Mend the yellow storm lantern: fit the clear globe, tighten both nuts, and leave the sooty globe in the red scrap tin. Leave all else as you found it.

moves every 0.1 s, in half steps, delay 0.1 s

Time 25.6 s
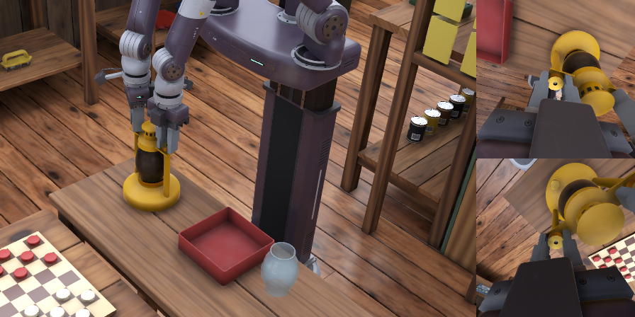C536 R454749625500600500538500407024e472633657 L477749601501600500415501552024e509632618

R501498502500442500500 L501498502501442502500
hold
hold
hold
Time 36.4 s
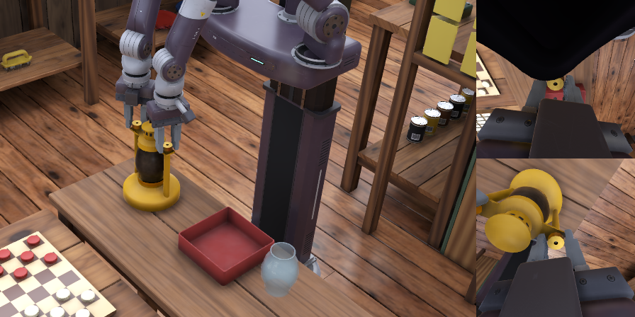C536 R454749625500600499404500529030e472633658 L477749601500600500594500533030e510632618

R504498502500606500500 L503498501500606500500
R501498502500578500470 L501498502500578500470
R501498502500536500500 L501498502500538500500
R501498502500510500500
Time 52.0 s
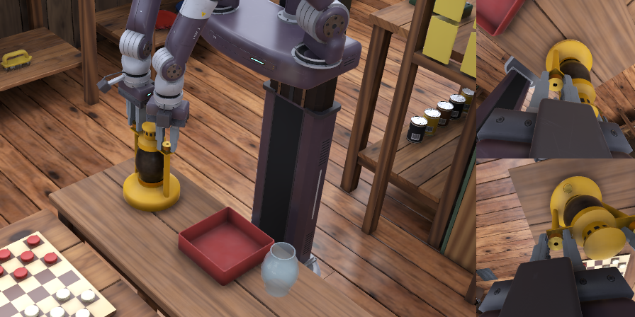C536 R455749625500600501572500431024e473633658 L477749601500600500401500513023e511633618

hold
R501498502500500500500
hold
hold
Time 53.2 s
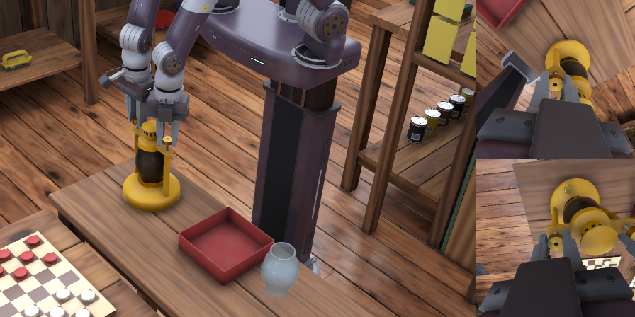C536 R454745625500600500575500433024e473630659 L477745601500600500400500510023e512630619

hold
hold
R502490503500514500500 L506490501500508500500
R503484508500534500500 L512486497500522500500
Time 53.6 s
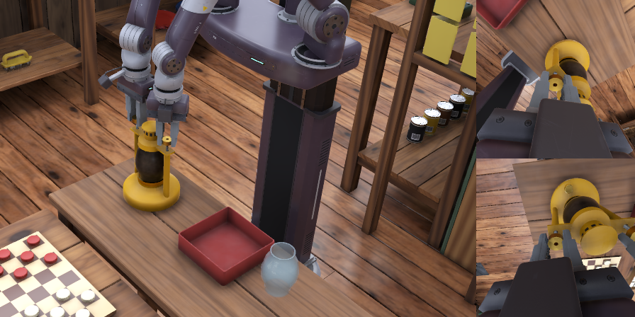C536 R454745625500600500574500433024e473630659 L477745601500600500401500510023e512630619

R504486519500562500500 L528494488500540500500
R507498534500588500500 L547512480500554500500
R508516550500602500500 L562534474500564500500
R510534561503608501500 L572554470499568498500
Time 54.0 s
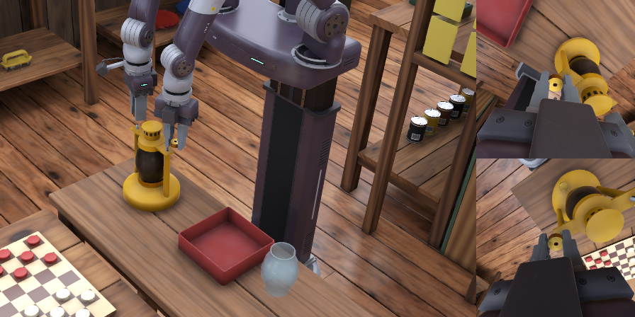C536 R455744630500600499532499405024e474627662 L484746598500600501409500541023e515629617

R511542565503610501500 L561568473497570499500
R511544565500610500500 L544578479498570501500
R509548555500610500500 L525590490498570501500
R506556540500610500500 L511598498497570499500
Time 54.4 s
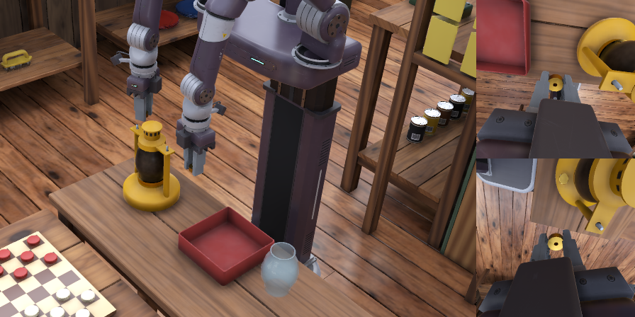C536 R457753643500600500454500411024e471630664 L495761593500600501440499580023e516637609

R503566522500610500500 L501600502497570499500
R502572511500610500500 L499600503500568500500
R502576503500610500500 L501592502500558500500
R501576502500610500500 L501580502499546503500
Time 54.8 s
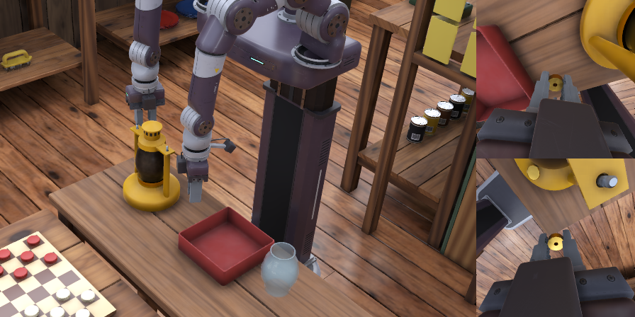C536 R458768647500600500404501472024e467640660 L496782593501600501485500599023e510655605

R501574502500610500500 L502558503499528503500
R501574502499610503500 L501542504498512501500
R501570502499596503500 L499526503
R500562500498574501500 L500514500
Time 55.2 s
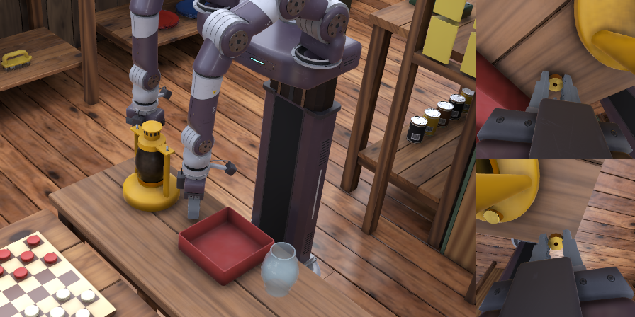C536 R458784647500600501413500549024e463656654 L496794593501600500503500600023e509668603

R502550499498546501500 L500504500
R503538501500522500500
R502524499
R499512498
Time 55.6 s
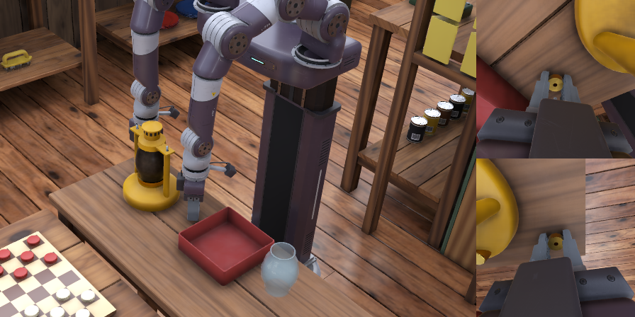C536 R458795647500600501431500572024e463667653 L496795593500600500503500600023e508670603

R501506502
Re510508522
Re510508522
Re511508524
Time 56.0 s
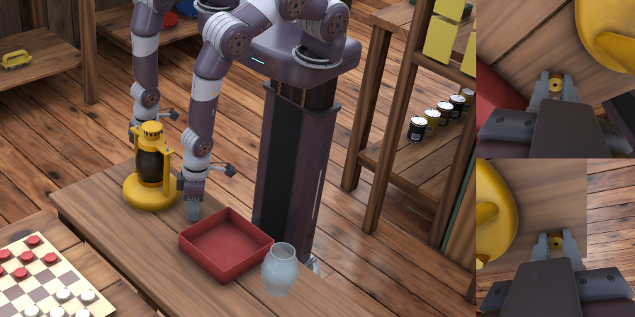C536 R458795647500600500431500572024e463669653 L496795593500600500503500600023e508670603

hold
hold
R501504502498500501515 L501504502500502500517
hold
hold
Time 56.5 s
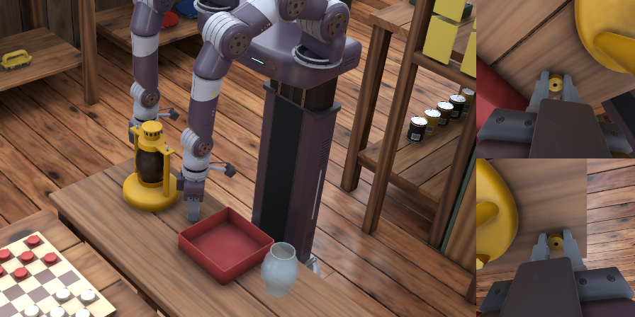C536 R458796647500600500431500572038e463669654 L496795593500600500503500600035e508670603

hold
R501500502 L500498500
R501490502 L500488500
R501476502500500500529 L500474500500498500534
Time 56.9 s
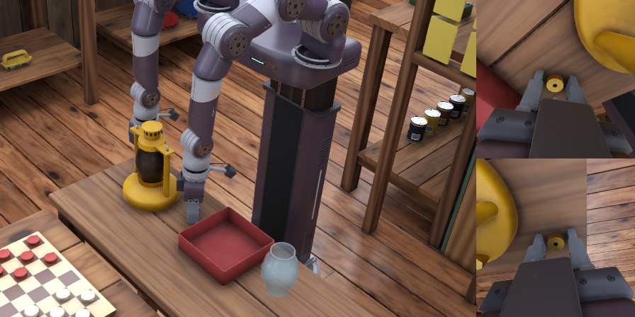C536 R458796647500600500431500572039e463669654 L496795593500600500504500600040e508670603

R501448502 L503450501500490500500
R501424502 L504428499500482500500
R502406503 L505412497500470500500
R504400502 L505406494500460500500
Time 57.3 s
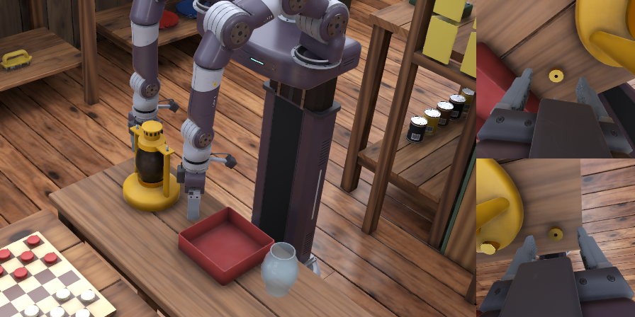C536 R457786647500600500431500572068e463659654 L496786593500600500497500600074e510661604

R504404502 L507410493500458500500
R502412503 L507416493500462500500
R501424502 L505428494502466499500
R502442503 L503442498502472499500
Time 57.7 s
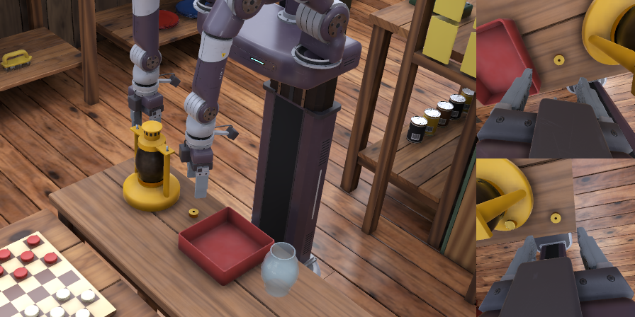C536 R457766646500600499431500572068e463639655 L497767591499600499469500595074e514644605

R503454505 L503452498502478499500
R503458505 L503458498500482500500
R502456503 L503458498500482500500
R502446499 L505446497500476500500
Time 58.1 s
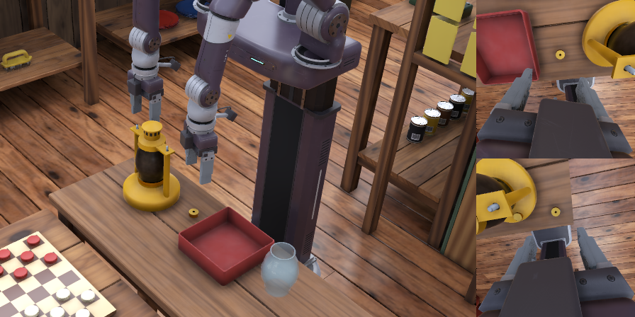C536 R458755647500600499431501572068e465629657 L497757590500600500453500588074e518635607

R503426491 L505426494502466499500
R510424472 L504426495500466500500
R515440444 L505442497500474500500
R518460420 L503468498502484499500
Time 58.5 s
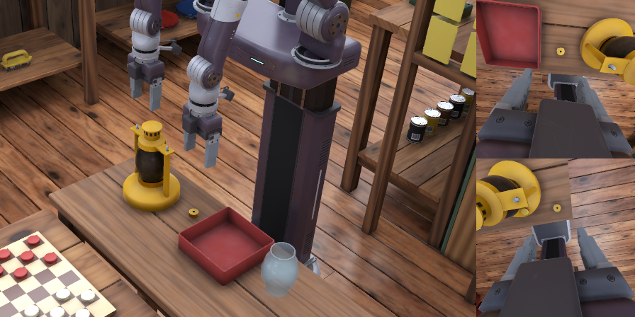C536 R458741644500600500431500572068e471618663 L498743589500600500436500576074e524625611

R519472404 L501486497
R521478400
R523478402
R519480422
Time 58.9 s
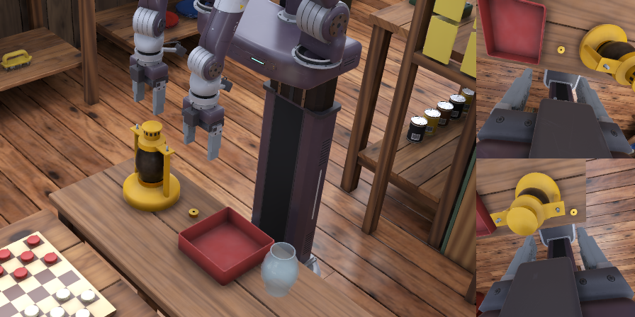C536 R462735625499600501431499572068e478618659 L498739588500600501430500572074e526622611

R513486448
R508492470
hold
hold
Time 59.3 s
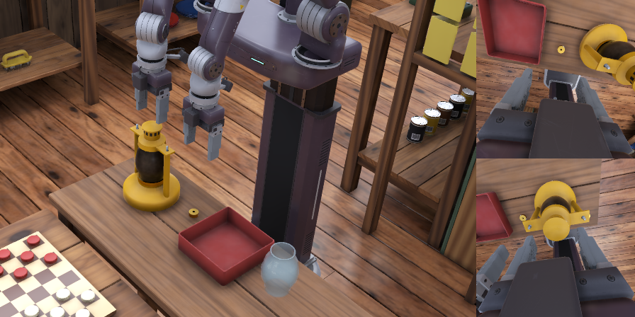C536 R465732612499600501431499572068e481621655 L498739588500600501430500572074e526622612

hold
hold
R501508504
R502520506
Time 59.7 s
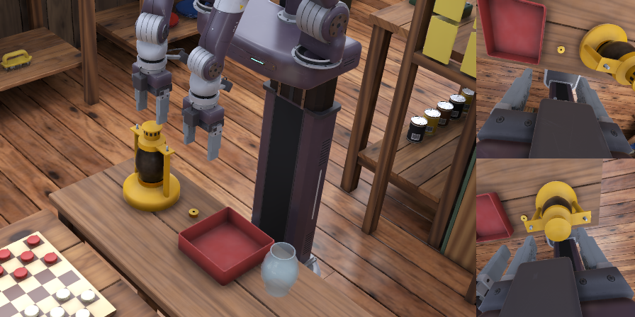C536 R465732612500600500431500572068e481621655 L498739588500600501430500572074e526622611

R501534509
R501542509499500498500
R500542507
R501534504
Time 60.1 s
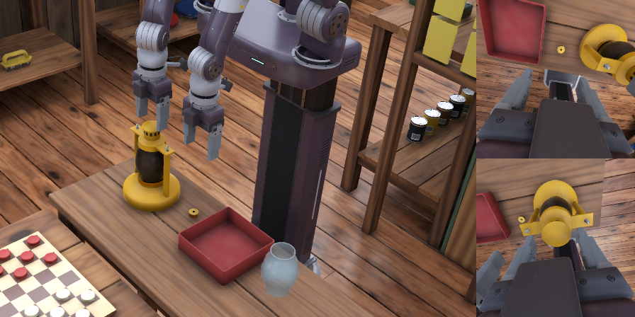C536 R465739613500600500431500572068e480625652 L498739588500600501430500572074e526622611

R499524503
R501512502
R501504502
hold
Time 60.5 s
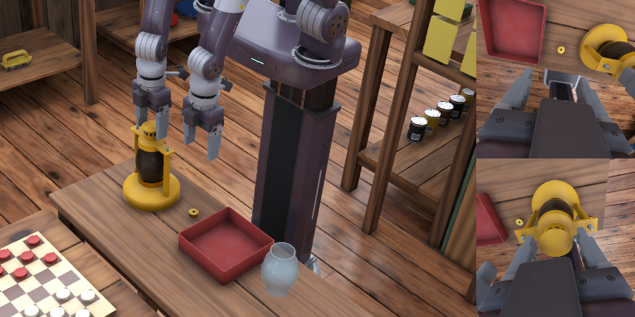C536 R465744613500600500431500572068e479629650 L498739588500600501430500572074e526622612

R501498502500500500460
R499500503500500500460
R499500503500500500460
R499500503500500500490
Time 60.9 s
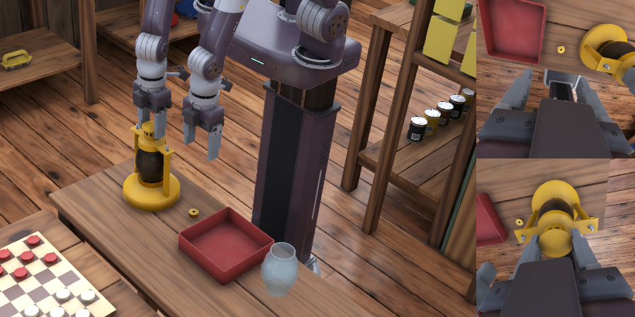C536 R465745613500600500431500572051e479629650 L498739588500600501430500572074e526622611

R501498502500500500490
R501490502500500500490
R501478502
R501462502
R502452503
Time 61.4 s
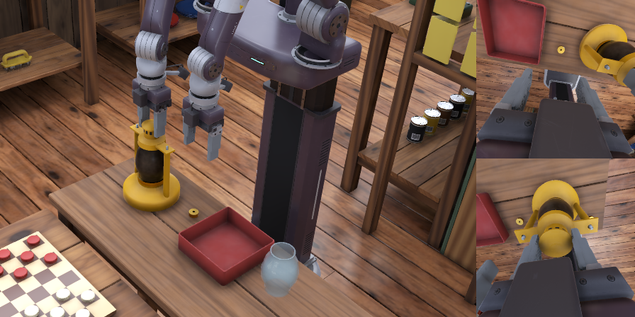C536 R465743613501600500431500572050e479628651 L498739588500600501430500572074e526622611

R501456504
R499470503
R501484502
hold
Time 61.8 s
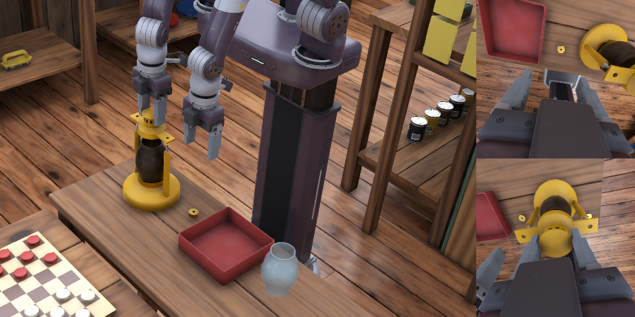C536 R465735614500600500431500572050e480623654 L498739588500600501430500572074e526622611

R501498502
hold
R498498504
R487502502
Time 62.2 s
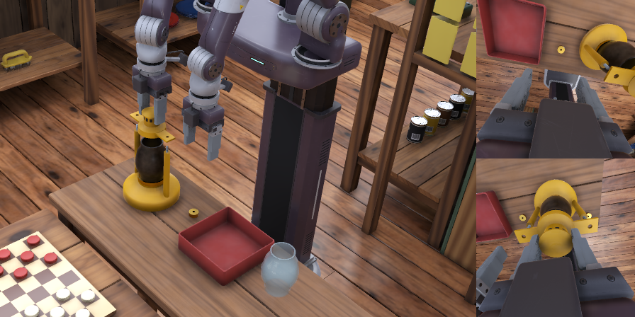C536 R465734613501600500431500572050e480622654 L498739588500600501430500572074e526622611

R472508498 L498498504
R444514492 L488500511
R420520489 L473500524
R407524489 L449500542
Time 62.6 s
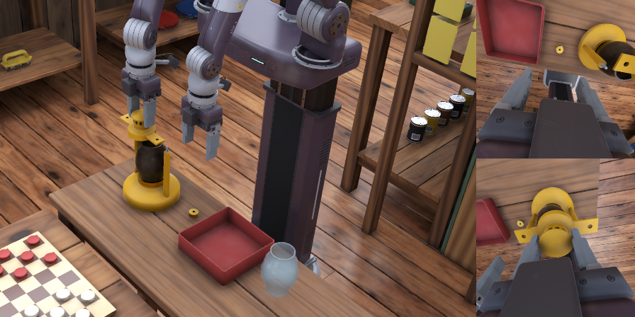C536 R456737612501600500431500572050e476625653 L497739590500600501430500572074e525622612

R403526489 L429498559
R401528490 L417498569498502501500
R406530490 L414500573
R423542490 L416500572
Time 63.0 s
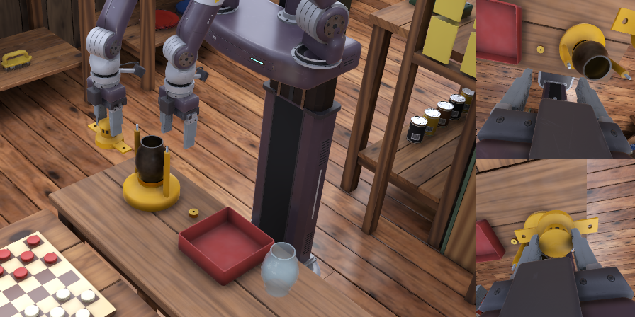C536 R436743609501600501431501572050e464636652 L481740601500600499431501572074e518624619

R444558492498502504500 L420500564
R471578496 L441500548
R490594500 L462500533
R502600499 L484498516
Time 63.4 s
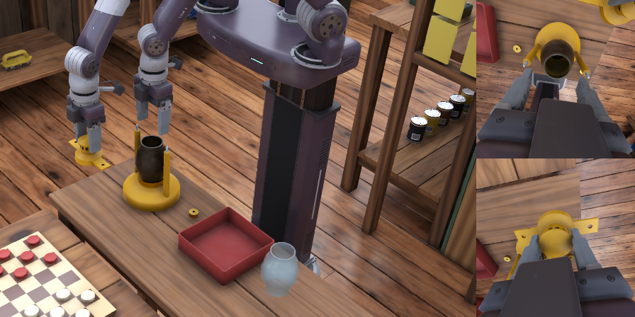C536 R425757608501600500431500573050e457651650 L466740613501600499431501572074e509629627

R504600499
R504590499
R503580501
R503562501
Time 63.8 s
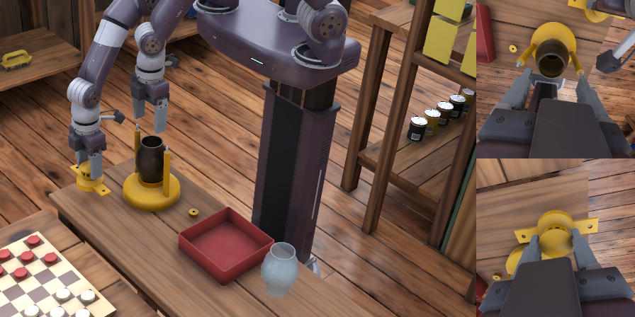C536 R425777608500600500431500573050e455668648 L465740614500600500431500572074e508630628

R503542501
R504524499
R504514499
hold
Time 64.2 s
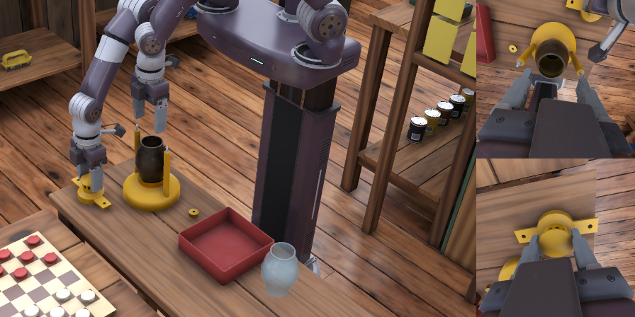C536 R426786608500600500431500573050e455679648 L465740614500600500431500572074e508629628

hold
hold
L503510501
L506522498
R501500502 L508540494
